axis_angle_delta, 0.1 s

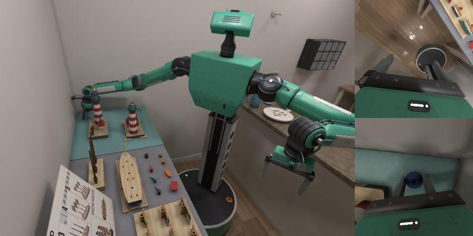R 383 -894 16, 25 -8 -96, -32 -95 0, 46. L 443 420 291, 0 0 -100, 0 -100 0, 110. Base. Camera 1039 357 782, -73 -47 -50, -57 82 7

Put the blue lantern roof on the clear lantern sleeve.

right position: -0.5 0.5 2.7; rotation: 0.04 0.05 1.00 1.5; gripper: 4.0
left position: 0.0 0.0 0.0; rotation: -0.43 -0.90 -0.05 0.1
base: 0.0 0.0 0.0
